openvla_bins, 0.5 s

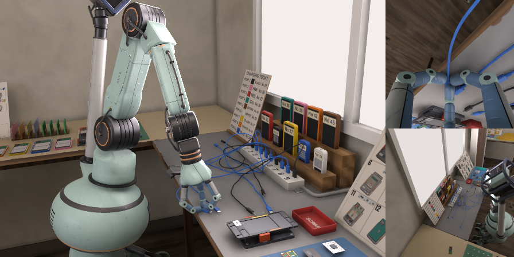R 32 235 1008, 23 96 16, 87 -28 40, 7, tips 0 -15 132, 8 5 132, -10 5 129. Base. Camera 515, -4 -96 -29

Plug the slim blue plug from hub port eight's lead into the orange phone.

127 114 124 128 128 128 0 128 130 128 126 127 128 131 127 127 128 128 128
